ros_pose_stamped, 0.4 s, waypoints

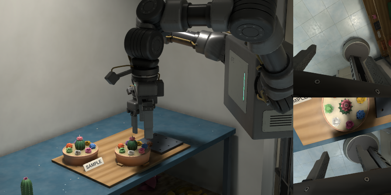R 441 -240 188, 1 -1 -100, -78 -62 0, 60. L 487 401 451, 0 0 -100, 0 -100 0, 110. Camera 601 1545 897, -10 -95 -31, -99 11 -2
right_pose: {position: {x: 0.4413, y: -0.2405, z: 0.1884}, orientation: {x: 0.901, y: -0.433, z: 0.004, w: 0.001}}
right_gripper: {position: 0.0599}
left_pose: {position: {x: 0.4873, y: 0.4006, z: 0.4507}, orientation: {x: 1.000, y: 0.000, z: 0.000, w: 0.000}}
left_gripper: {position: 0.1100}

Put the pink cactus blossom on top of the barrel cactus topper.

right_pose: {position: {x: 0.4314, y: -0.2130, z: 0.2010}, orientation: {x: 0.901, y: -0.433, z: 0.001, w: 0.001}}
left_pose: {position: {x: 0.4872, y: 0.3996, z: 0.4512}, orientation: {x: 1.000, y: 0.000, z: 0.000, w: 0.000}}
